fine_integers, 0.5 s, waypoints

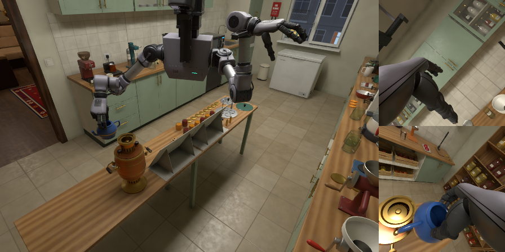R 468 -368 498, 0 -1 -100, 97 24 0, 64, tips 14 6 124, 24 85 126, 5 85 125, -12 42 56, -28 40 51. L 511 433 954, 27 67 -69, -50 -51 -69, 96, tips 15 12 123, 26 -105 124, 5 -106 125, -16 -106 122, -40 -102 103. Base. Camera 1314 210 1117, -82 -12 -55, -16 99 4
46792,-36819,49790,19296,24736,-55,6362,1404,632,12434,2393,8476,12566,500,8511,12548,-1173,4248,5600,-2771,3994,5054,51114,43253,95448,-22088,7596,-553,9600,1503,1199,12308,2592,-10544,12443,500,-10620,12530,-1612,-10633,12168,-3973,-10203,10318,0,0,0

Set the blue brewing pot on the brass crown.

44376,-28298,49590,20434,23801,-21,4920,1767,3737,12032,2302,6869,12434,500,6982,12310,-1163,4252,5593,-2739,3961,5075,51117,43305,95509,-22087,7597,-552,9600,1500,1195,12309,2592,-10541,12444,500,-10617,12530,-1611,-10633,12168,-3972,-10201,10319,23,-13,0
